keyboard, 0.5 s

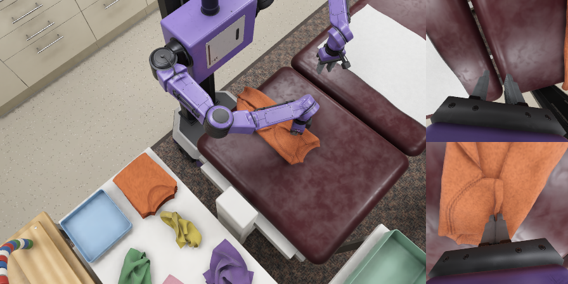R 301 1234 577, 0 100 0, 28 0 96, 5. L 435 1142 827, 0 100 0, -98 0 -22, 35. Base. Camera 2024, -3 92 40, 100 4 0

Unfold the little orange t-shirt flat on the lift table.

R> a23 r41 s20 e4
